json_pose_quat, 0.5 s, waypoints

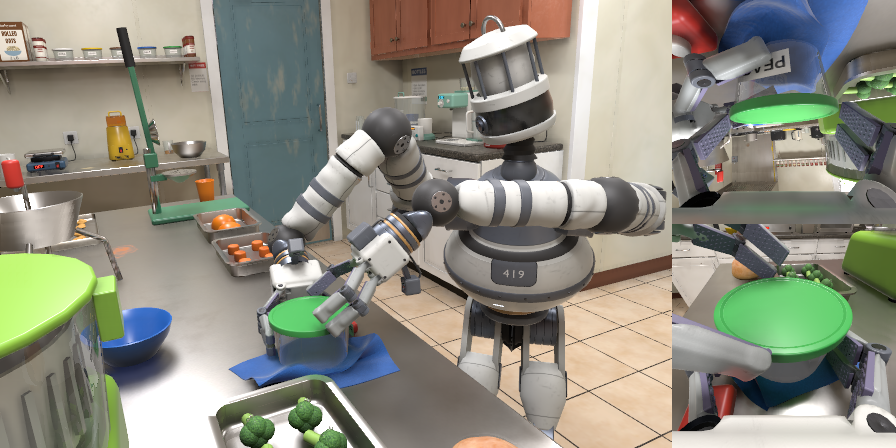R 544 -270 32, 78 52 -35, 56 -83 1, 104. L 549 -254 82, 48 -66 -58, 84 53 9, 120. Camera 1141 21 386, -89 -36 -27, -36 93 -5
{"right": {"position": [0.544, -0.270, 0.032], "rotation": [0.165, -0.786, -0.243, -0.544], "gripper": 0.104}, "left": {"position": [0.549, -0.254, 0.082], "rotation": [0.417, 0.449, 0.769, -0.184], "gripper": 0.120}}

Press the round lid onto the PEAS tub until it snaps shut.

{"right": {"position": [0.544, -0.269, 0.032], "rotation": [0.165, -0.787, -0.243, -0.543], "gripper": 0.100}, "left": {"position": [0.547, -0.251, 0.104], "rotation": [0.416, 0.449, 0.769, -0.184]}}
